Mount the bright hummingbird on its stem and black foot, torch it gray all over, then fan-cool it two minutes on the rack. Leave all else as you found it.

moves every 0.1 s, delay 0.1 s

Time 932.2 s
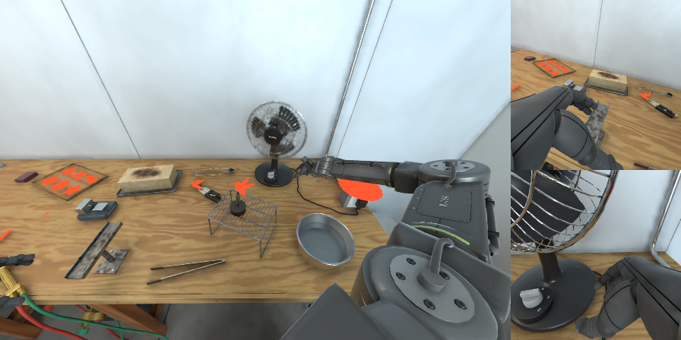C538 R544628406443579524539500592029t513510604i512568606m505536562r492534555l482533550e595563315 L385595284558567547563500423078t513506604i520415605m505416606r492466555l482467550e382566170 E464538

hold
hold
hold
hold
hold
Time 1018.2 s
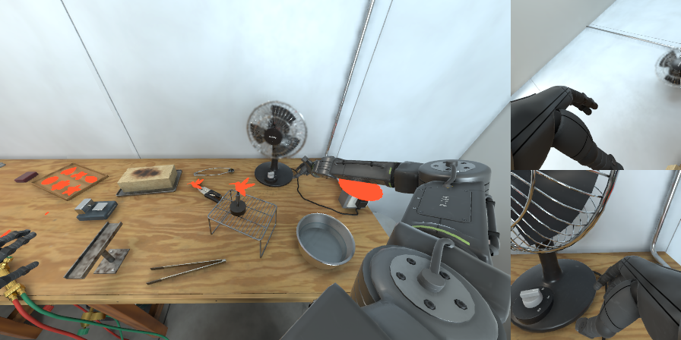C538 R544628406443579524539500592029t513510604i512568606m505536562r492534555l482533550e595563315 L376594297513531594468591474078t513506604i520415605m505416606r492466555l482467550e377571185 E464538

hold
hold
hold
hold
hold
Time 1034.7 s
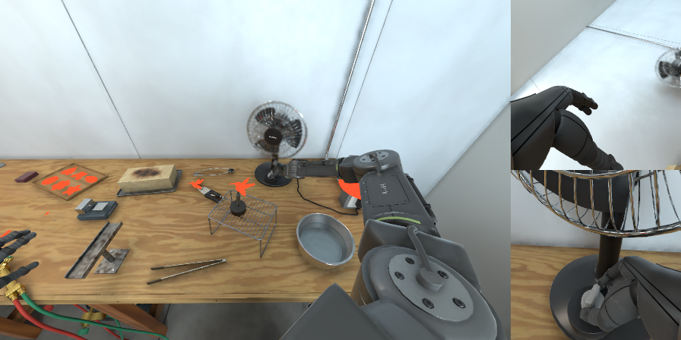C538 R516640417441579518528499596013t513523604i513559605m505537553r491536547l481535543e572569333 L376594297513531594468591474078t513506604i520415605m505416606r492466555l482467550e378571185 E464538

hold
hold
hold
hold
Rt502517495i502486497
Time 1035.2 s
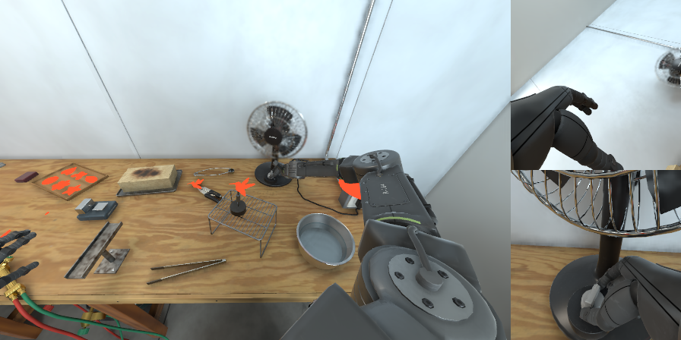C538 R516640417441579518528499596013t513523604i513559605m505537553r491536547l481535543e572569333 L376594297513531594468591474078t513506604i520415605m505416606r492466555l482467550e378571185 E464538

Rt500499500i500499500
Ri500501500
R500500499t500499500i500502500
Rt500500499i500502500
Rt500499500i500503500
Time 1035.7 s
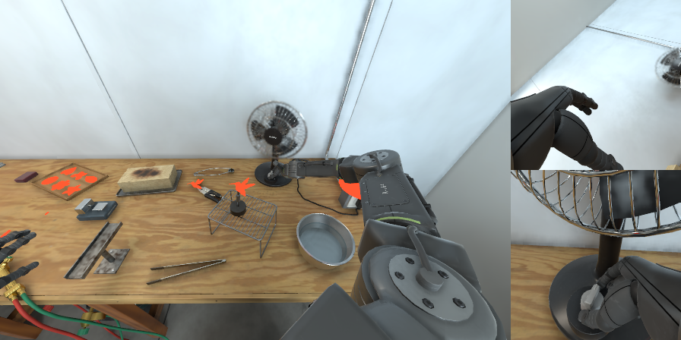C538 R517640417441579518528499596017t514520605i513562605m505537553r491536547l481535543e572569333 L376594296513531594468591474078t513506604i520415605m505416606r492466555l482467550e378571185 E464538

Rt500491499i500506500m500499503r500498502l501498502
Rt499492500i500505500m500499506r501498503l500499502
Rt499495500i500502500m500499506r500499506l500498504
Ri500498500m500500505r500499504l500500503
Rt500501500m500500504r500500503l500500502
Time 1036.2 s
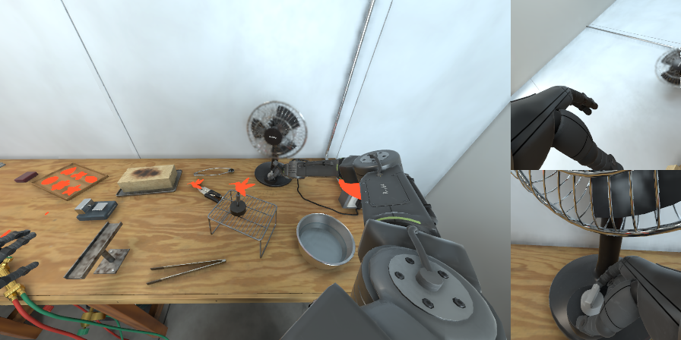C538 R516640417441579518528499596026t513513604i513567605m505536559r491534552l481533546e572569333 L376594296513531594468591474078t513506604i520415605m505416606r492466555l482467550e378571185 E464538

Rt500501500r500500502l501500501
Rl500500501
Rr500500502l500500501
Rl500500501
Rl501500501
hold
R502499499
R506498499l500500501
R512497497
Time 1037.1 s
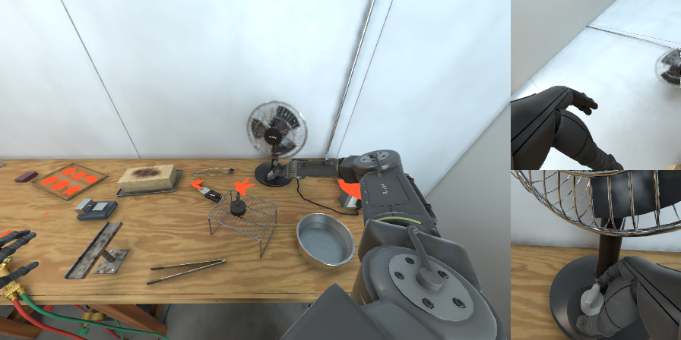C538 R517640417441579518528499596025t513513604i513565605m505536562r492534555l482533549e572569333 L376594296513531594468591474078t513506604i520415605m505416606r492466555l482467550e378571185 E464538

R519496495499500501500
R526494492l500499500
R532490490
R533489489500500500500
R530489490
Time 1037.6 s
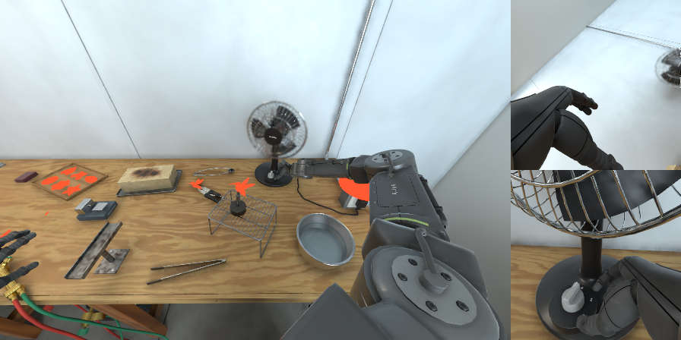C538 R525638415441579517528500596025t513513604i513565605m505536562r492534555l482533550e577567330 L376594296513531594468591474078t513506604i520415605m505416606r492466555l482467550e378571185 E464538

R522492492
R514495494
hold
hold
hold
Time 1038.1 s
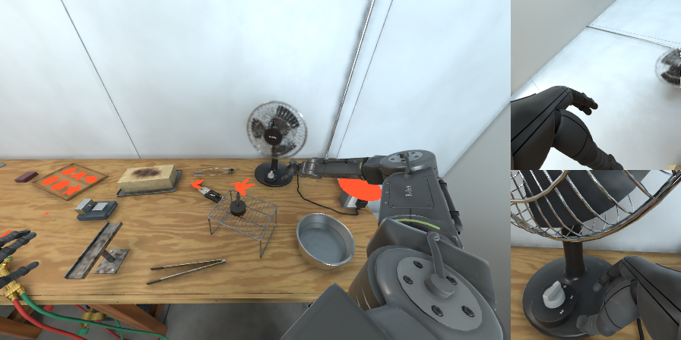C538 R532636413441579517528500596025t513513604i513565605m505536562r492534555l482532550e584565326 L376594297513531594468591474078t513506604i520415605m505416606r492466555l482467550e378571185 E464538

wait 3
Re501507498
Re504512495
Re505515494
Re504515495
Re503515496
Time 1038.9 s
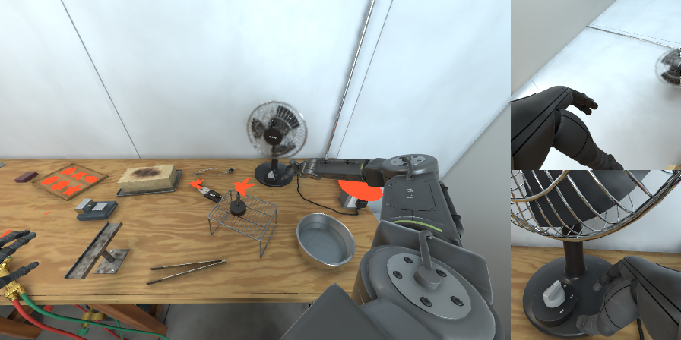C538 R532636413441579517528500596025t513513604i513565605m505536562r492534555l482532550e585567325 L376594296513531594468591474078t513506604i520415605m505416606r492466555l482467550e378571185 E464538

Re503515495
Re502516496
Re502518495
Re502518494
Re502519493
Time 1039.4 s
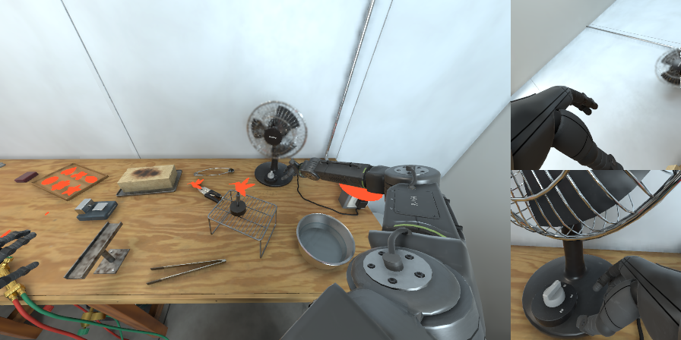C538 R532636413441579517528500596025t513513604i513565605m505536562r492534555l482532550e586574322 L376594296513531594468591474078t513506604i520415605m505416606r492466555l482467550e378571185 E464538

Re501521493
R500499500e500524492
Re499527491
Re497532490
Re495536488
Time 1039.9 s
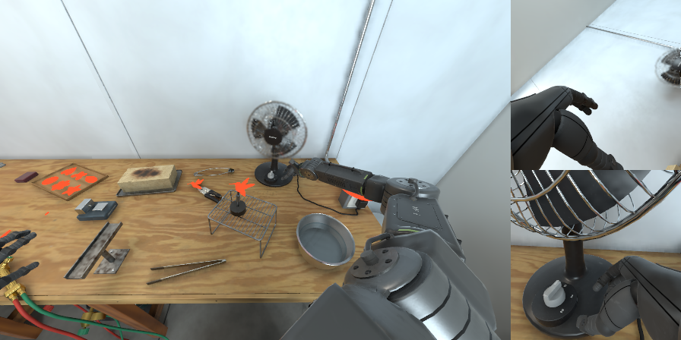C538 R532636413441579517528500596025t513513604i513565605m505536562r492534555l482532550e587581320 L376594297513531594468591474078t513506604i520415605m505416606r492466555l482467550e378571185 E464538

Re491542486
R502498499e485546485
Re481546485
R503499499
hold
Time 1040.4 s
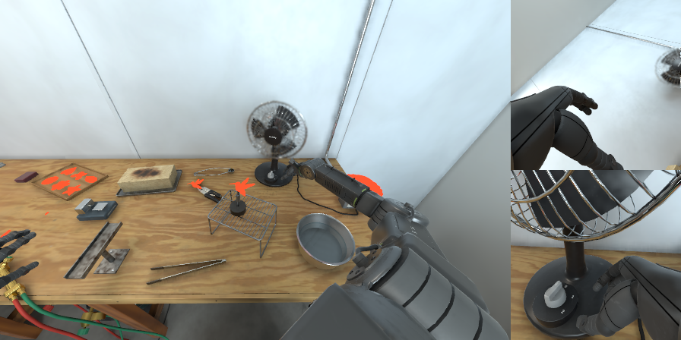C538 R531636413441579517528500596025t513513604i513565605m505536562r492534555l482532550e583596315 L376594297513531594468591474078t513506604i520415605m505416606r492466555l482467550e378571185 E464538

hold
hold
hold
hold
R508494497
R518488493
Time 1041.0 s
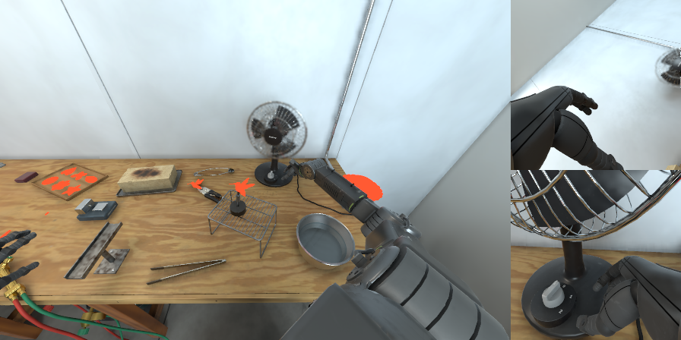C538 R532636413441579517528500596025t513513604i513565605m505536562r492534555l482532550e581600313 L376594297513531594468591474078t513506604i520415605m505416606r492466555l482467550e378571185 E464538

R531478486501499500500e527484486
R537469478503498500500
R528463466507495500500
R514460456512491500500
R501459448515489500500
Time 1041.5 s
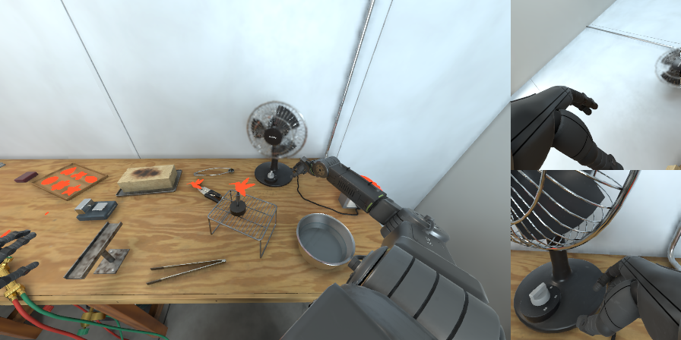C538 R542628408441578518527498596025t513513604i513565605m505536562r492534555l482532550e591595307 L376594296513531594468591474078t513506604i520415605m505416606r492466555l482467550e377571185 E464538

R494459444517488500500
R492459443518487499500
R491460442518487499500
R490461442518487500500
R490461441518487500500
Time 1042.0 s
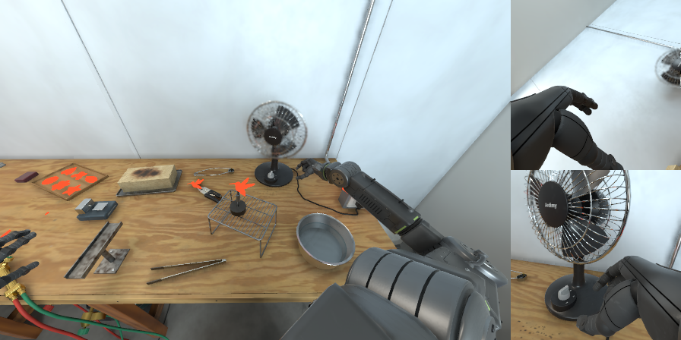C538 R541613388438574525512477597025t513513604i513565605m505536562r492534555l482532550e600597288 L376594297513531594468591474078t513506604i520415605m505416606r492466555l482467550e377571185 E464538

R489461441518487500500
R490462443518487500500
R491467450516488500500
R493473460513490500500e502500468
R495483474e499503480
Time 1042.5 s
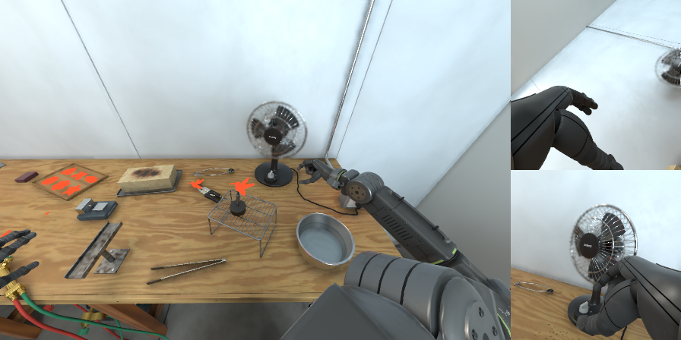C538 R537599367434568532497455589025t513513604i513565605m505536562r492534555l482532550e603599270 L376594297513531594468591474078t513506604i520415605m505416606r492466555l482467550e377571186 E464538

R497491486
hold
hold
hold
Ri500501500
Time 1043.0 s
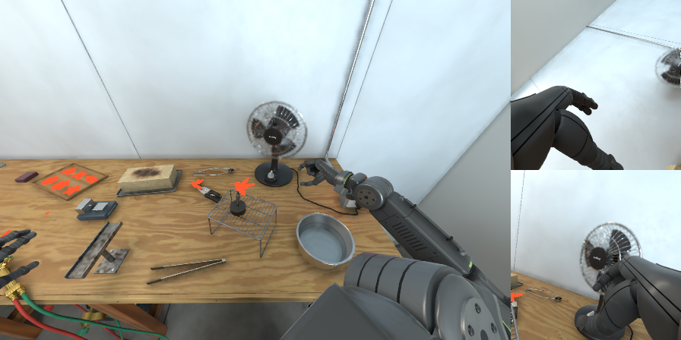C538 R535594361432566532492449586025t513513604i513565605m505536562r492534555l482532550e603600265 L376594297513531594468591474078t513506604i520415605m505416606r492466555l482467550e377571186 E464538

Rt500497501i500504501m500500504
Rt500490501i502511501m499505519
Rt500482500i504519500m499524537
Rt500481498i505518499m499544536
Rt500486498i505511499m501546522
Ri504505499m502529505
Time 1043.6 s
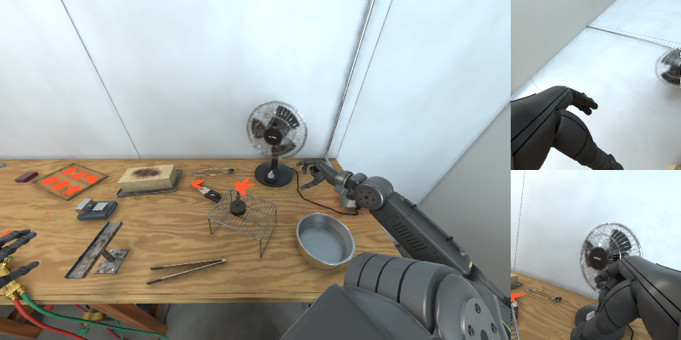C538 R535594361432566532492449586062t513497605i516584606m504558600r492534555l482532550e603600265 L376594297513531594468591474078t513506604i520415605m505416606r492466555l482467550e377571186 E464538

Rm501514499
hold
Rm500503500
B500502495
B500504486
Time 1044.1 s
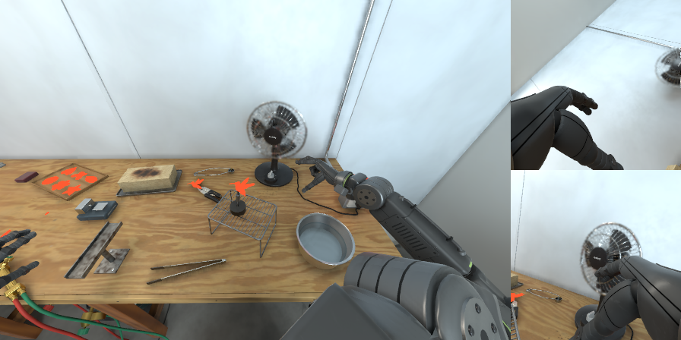C538 R535594361432566532492449586081t513490603i520589604m505590605r492534555l482532550e603600265 L376594297513531594468591474078t513506604i520415605m505416606r492466555l482467550e377571186 E464538

B500508475
B500511465
B500514455
B500517446
B501520438
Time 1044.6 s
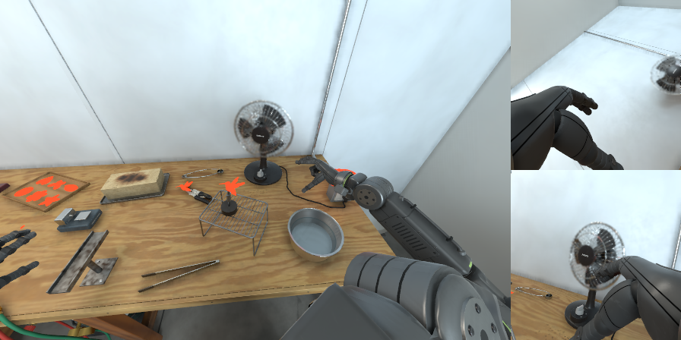C538 R535594361432566532492449586081t513490603i520589604m505590605r492534555l482532550e603600262 L376594297513531594468591474078t513506604i520415605m505416606r492466555l482467550e376571188 E464538

B501522432
B501523426
B501525421
B502526418
B502526416
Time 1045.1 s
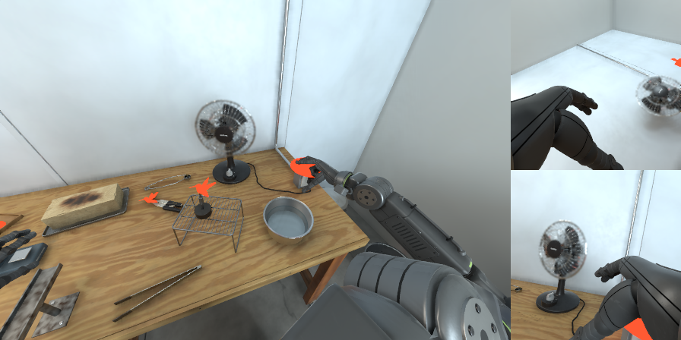C538 R535594361432566532492449586081t513490603i520589604m505590605r492534555l482532550e603600265 L376594297513531594468591474078t513506604i520415605m505416606r492466555l482467550e377571186 E464538

B501526416
B501526417
B501526419
B502524423
B501523428
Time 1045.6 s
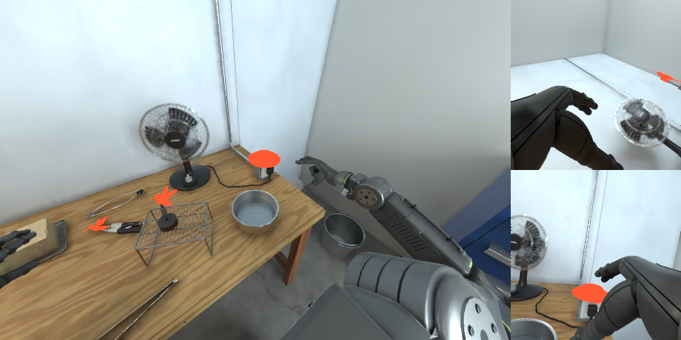C538 R535594361432566532492449586081t513490603i520589604m505590605r492534555l482532550e603600265 L376594297513531594468591474078t513506604i520415605m505416606r492466555l482467550e377571186 E464538

B501521434
B500518441
R501499499 B501515450
B500513459
B500510468
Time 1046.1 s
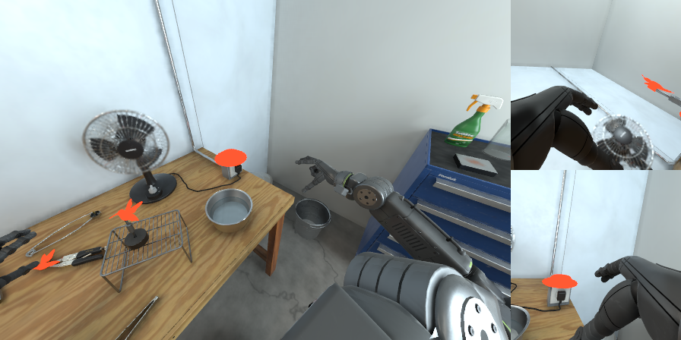C538 R535594361432566532492449586081t513490603i520589604m505590605r492534555l482532550e603600265 L376594297513531594468591474078t513506604i520415605m505416606r492466555l482467550e378571186 E464538

B500507478
B500503490
hold
hold
hold
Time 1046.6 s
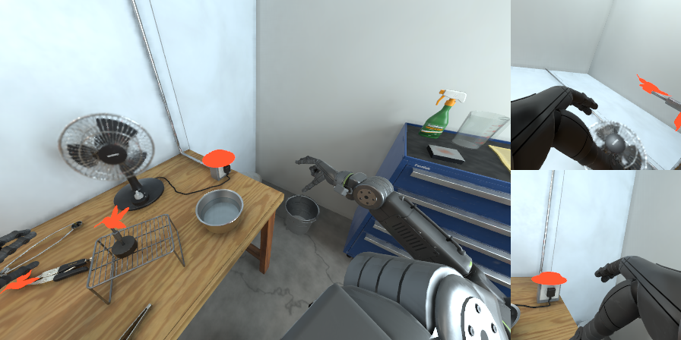C538 R535594361432566532492449586081t513490603i520589604m505590605r492534555l482532550e603600265 L376594297513531594468591474078t513506604i520415605m505416606r492466555l482467550e378571186 E464538

hold
hold
E512501
E538503
E573506
E604508
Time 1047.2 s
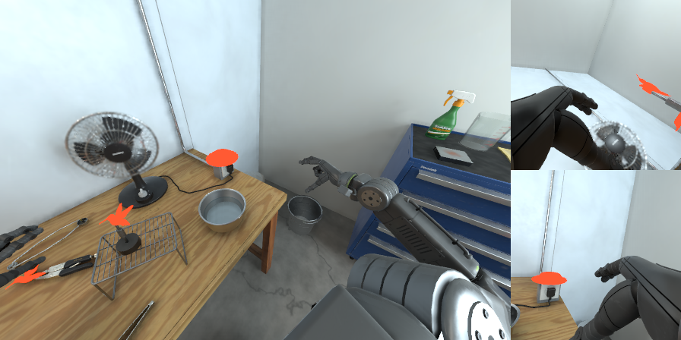C538 R541594359433566535495449586081t513490603i520589604m505590605r492534555l482532550e604600260 L379594302517531593467591475078t513506604i520415605m505416606r492466555l482467550e376571191 E467538

E624510
E625510
E609509
E576506
hold
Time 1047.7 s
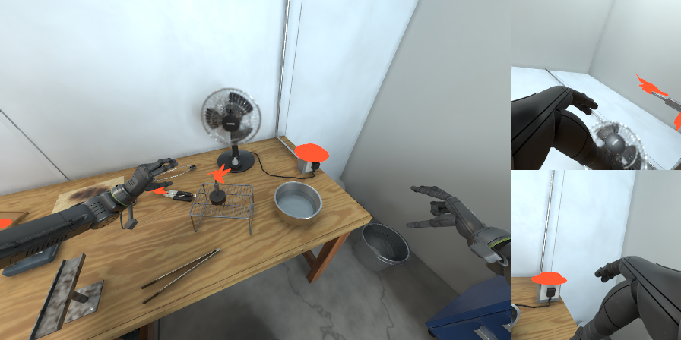C541 R604593314464566566543449575081t513490603i520589604m505590605r492534555l482532550e603599197 L437593355565531569459591497078t513506604i520415605m505416606r492466555l482467550e374570264 E500541

hold
hold
hold
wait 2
R499499499t500503501m500499500 Lt500499500
R493499502502498498500t500510501i500494501m500493500 Lt500494500i500506500m500505500
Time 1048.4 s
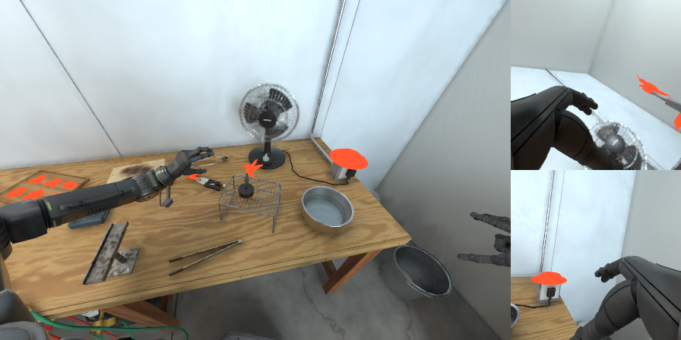C542 R615593298474566571554449567081t513490604i520589604m505590605r492534555l482532550e597599182 L456593363575531559459591504078t513506605i520415605m505416606r492466555l482467550e380570282 E509541

R485500505505496495500t500511501i500489501m500488500 Lt500488500i500512500m500511500
R474500510508492492500t500512500i500487500m500488500 Lt500489500i500511500m500511500
R466500514511490489500t500510500i500489500m500488500 Lt500489500i500511500m500511500
R459500517513488487500t500511500i500489500m500488500 Lt500489500i500511500m500512500
R456500518514487486500t500507500i500488500m500488500 Lt500496500i500501500m500502500
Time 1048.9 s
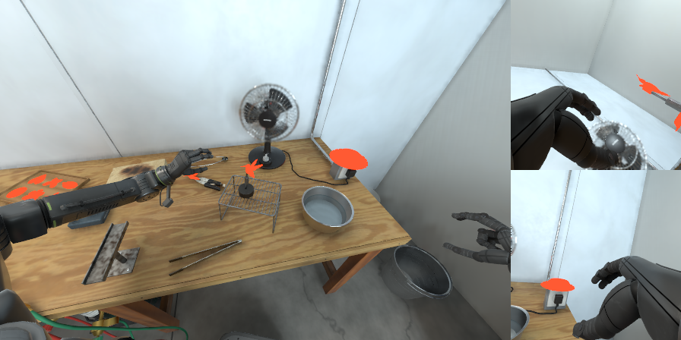C542 R607593301473562574544440567054t513506605i520573605m505574605r492534555l482532550e596600183 L456593363575531559459591503049t513491605i519431606m505430606r492466555l482467550e380570282 E509541

R455500518514487485500t500505500i500495500m500495500 Lt500487498i500505499m500506498r500500498l500500499
R455500518514486485500t500504500i500496500m500495500 Lt500498500i500503500m500504500r500499500l500501500
R455500518514486485500 Lt500498500i500502500m500503500r500500501
R455501518514486486500t500499500i500499500m500499500 Lt501489498i500507499m500507499r500500499l500500499
R455501519514487486500t500508499i499495499m500496499r500500499 Lt500501500i500501500m500501500r500500501l500499500
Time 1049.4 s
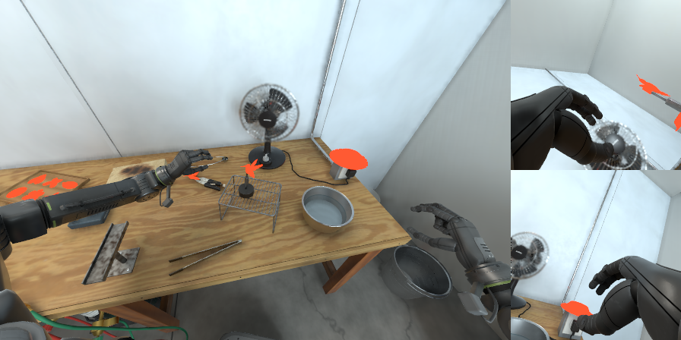C542 R590593309471553580519422559037t513514605i520563606m505563605r492534555l482532550e600600187 L456593363575531559459591504034t513483604i519436605m505437605r492466555l482468550e380570282 E509541

R455500519515487486500t500502500i500499500m500499500r500499500 Lm500499500
R455500519515486485500t500506499i500497500m500497500r500500499 Lr500500501l500500501
R455500519514486485500t500498500i500502500m500501500r500500501 L500500499
R455501518514486485500m500501500 L501503499
R455501519514486485500 L502508499500501500500
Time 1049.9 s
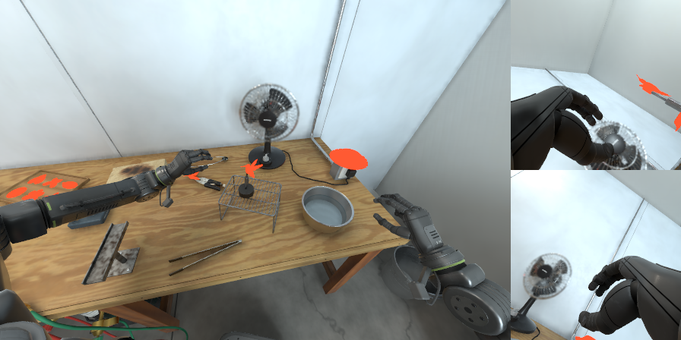C542 R573593317467544583493411544031t513518604i520561605m505561605r492534555l482532550e610597198 L456593363575531559459591503034t513484604i520438605m505437605r492466556l482467550e380570282 E509541

R455501519514486485500 L503515498
R454501520513486485500 L504520498500502500500
R452503523512487486500 L505524499
R449507526511489488500 L506526499500502500500
R448512530508492491500 L506527499
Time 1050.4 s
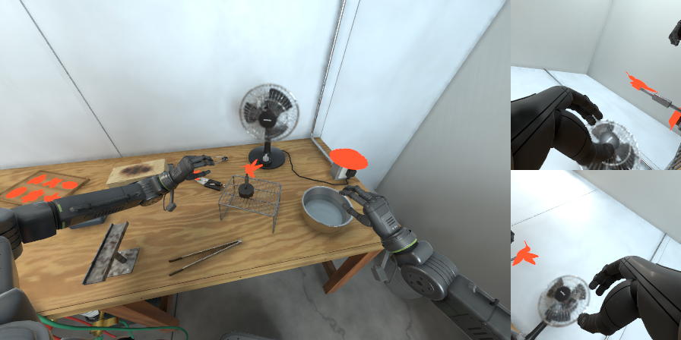C542 R555594325459536584470408524034t513516604i520563605m505562605r492534556l482532550e615598216 L457599363576531557459591504034t513484604i520438605m505437605r492466556l482467550e381572283 E509541

R447516532506494494500 L506527498500502500500
R447518533 L506527498
R447521533 L507526498500502500500
R449526533 L507526498
R453532530 L507526498
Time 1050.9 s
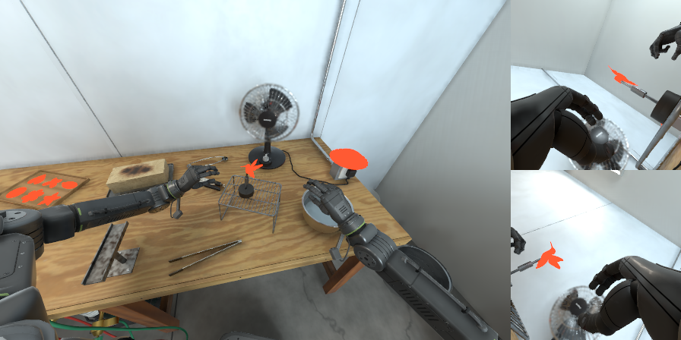C542 R533602338457532584463409516034t513516604i520563605m505562605r492534556l482532550e603614237 L460611362577531555459591505034t513484604i520438605m505437605r492466556l482467550e386578287 E509541

R461541525 L507526497
R469549517 L507526497
R479548510 L506522497
R488541505 L506518497e509508507
R494527502
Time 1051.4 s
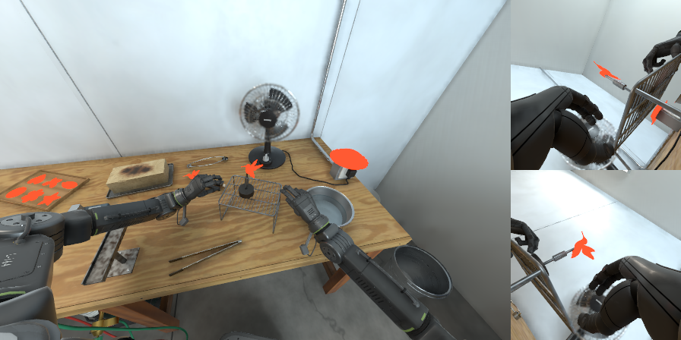C542 R522617345456532584463409516034t513516604i520563605m505562605r492534556l482532550e593620244 L462620362577531555459591505034t513484604i520438605m505437605r492466556l482467550e389583289 E509541

hold
L501501499
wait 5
R501499499 L501499499
hold
hold
R498500500 L504500499
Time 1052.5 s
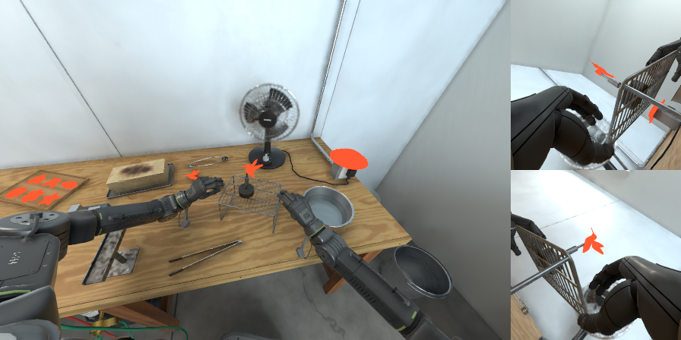C542 R521622346456533584462409516034t513516604i520563605m505562605r492534556l482532550e591621245 L463622361577531555459591505034t513484604i520438605m505437605r492466556l482467550e390583290 E509541

R494501501 L508501498
R488502502 L513501496500501500500
R484502503 L517502495
R482501504 L519501494
R482500504 L519501494
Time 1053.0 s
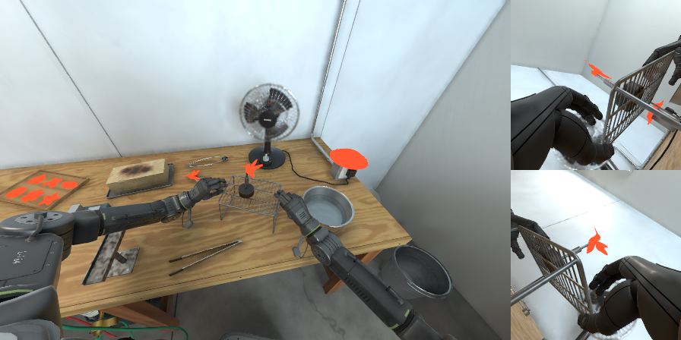C542 R517623347456533584462409516034t513516604i520563605m505562605r492534556l482532550e589622246 L466622361578531555459591505034t513484604i520438605m505437605r492466556l482467550e391584291 E509541

R485500503 L516500494
R488500502 L513500496
hold
R496499500 L505499498
hold
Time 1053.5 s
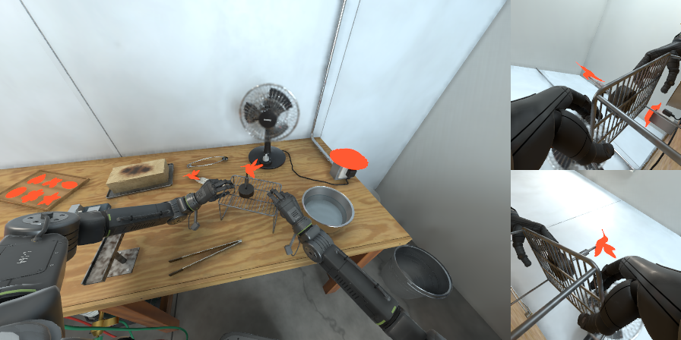C542 R512623348456533584462409516034t513516604i520563605m505562605r492534556l482532550e584624248 L472623359578531555459591505034t513484604i520438605m505437605r492466556l482467550e393586292 E509541

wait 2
Rt500503500i500498500m500498500 Lt500497500i500503500m500502500
Rt500505500i500496500m500496500 Lt500495500i500505500m500505500
Ri500496500m500496500 Lt500495500i500505500
Rt500504500i500496500m500496500 Lt500495500i500505500m500505500
Rt500504500i500496500m500496500 Lt500496500i500505500m500504500
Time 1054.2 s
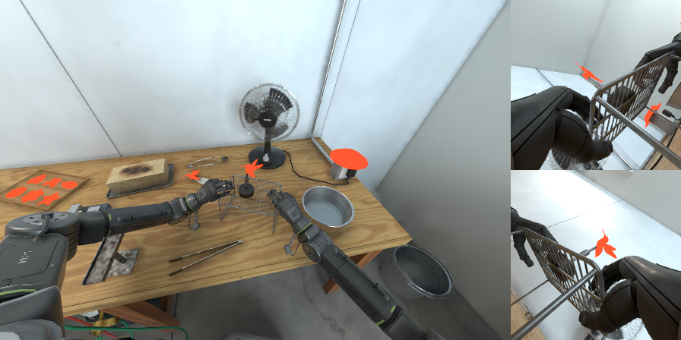C542 R512623348456533584462409516027t513520604i520559605m505559605r492534556l482532550e584625248 L472623359578531555459591505026t513480604i520442605m505441605r492466556l482467550e393586292 E509541

Ri500496500m500496500 Lt500496500i500505500m500505500
Rt500504500i500496500m500496500 Lt500496500i500505500m500505500
Rt500504500i500496500m500496500 Lt500496500i500506500m500505500
Ri500496500m500496500 Lt500496500i500506500m500505500
Rt500504500i500496500m500496500 Lt499496500i500500499m500505500
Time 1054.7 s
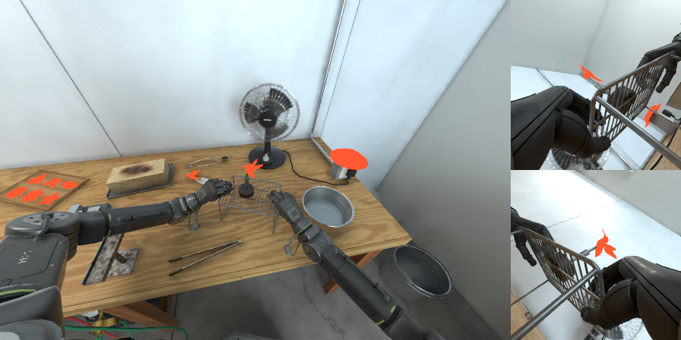C542 R512623348456533584462409516015t513525604i520553605m505553605r492534556l482532550e584625248 L472623359578531555459591505013t513474604i520449606m505449605r492466556l482467550e393586292 E509541

Rt500504500i500496500m500496500 Lt499496500i500500499m500505500
Rt500504500i500495500m500496500 Lt500495500m500505500
Rt499504500i500501500m500495500 Lt500495500m501500500
Rt499504500i500501500m500495500 Lt500495500
Rt500499500m500495500 Lt501494498i499504499m500504498
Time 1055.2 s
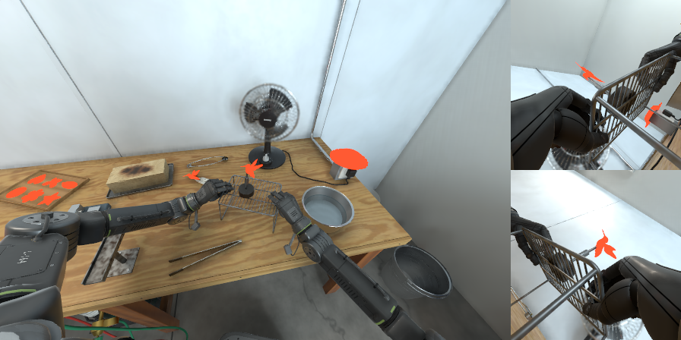C542 R512623348456533584462409516005t513530605i520550606m505546605r492534556l482532550e584625249 L472623359578531555459591505005t513469605i520449605m505453606r492466556l482467550e393586292 E509541

Rt501509497i499492498m500496498r500500499 Lt502485493i499509497m499510495r500500498l501500498
Rt502520491i498488496m499492494r500500497l501501498 Lt503477488i498513495m498515492
Rt503526487i498486494m499488492 Lt503476488i498513495r500500497
Rr500500497l501501498 Lm498515492l501500498
Rt502523489l500500498 Lt500476488i498510496m496515492r500500498
